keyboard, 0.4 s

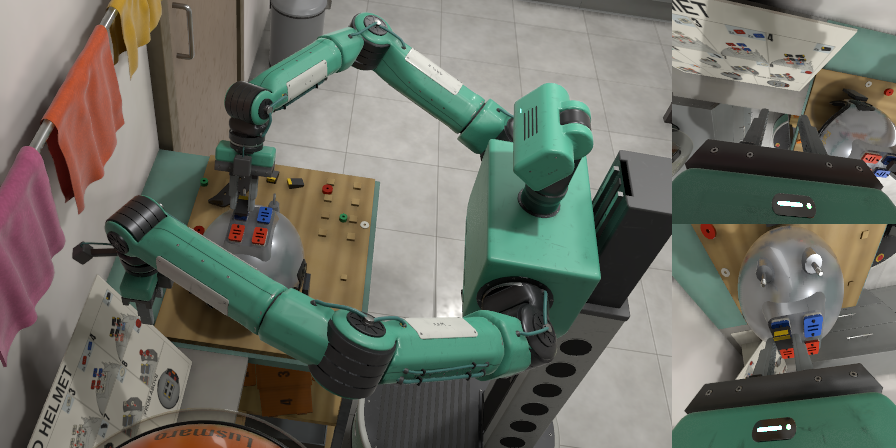R -85 1069 963, -3 92 -38, 99 -1 -11, 25. L -215 1038 689, 0 100 0, 11 0 99, 45. Base. Camera 1350, 7 75 65, 100 -10 0

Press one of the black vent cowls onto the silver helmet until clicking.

R> f8 x10
